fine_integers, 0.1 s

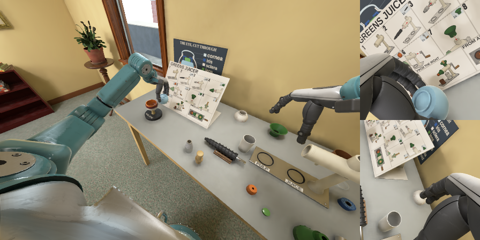R 487 -123 295, 0 0 -100, 87 49 0, 96, tips 15 -12 123, 21 106 124, 4 106 125. L 577 377 180, -1 0 -100, -100 -5 1, 50, tips 15 -11 124, 21 -77 126, 4 -76 125. Base. Camera 128 38 544, 63 33 -70, 46 -89 0
48658,-12331,29452,15902,27087,-17,9600,1503,-1203,12307,2121,10565,12424,407,10634,12532,57726,37668,17973,22759,-21573,-84,5021,1513,-1112,12434,2107,-7715,12570,397,-7551,12523,0,0,0

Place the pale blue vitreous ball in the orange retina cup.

48653,-12327,29454,15902,27086,-23,9600,1500,-1198,12309,2123,10560,12426,403,10630,12534,58213,42775,18173,23677,-20559,-80,3552,1499,-1961,12445,2089,-7166,12515,406,-7249,12481,5,3,1
